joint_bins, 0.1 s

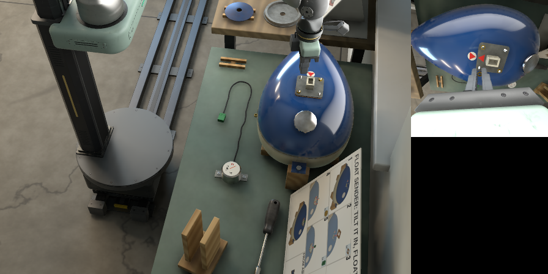R joints 11 55 -11 55 9 71 -34, 697 -187 254, 0 0 -100, 24 -97 0, 9. Torso joints 583. Camera 680 -1315 1399, -14 59 -80, 98 19 -4

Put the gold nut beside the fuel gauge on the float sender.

128 129 128 129 128 127 128 14 128
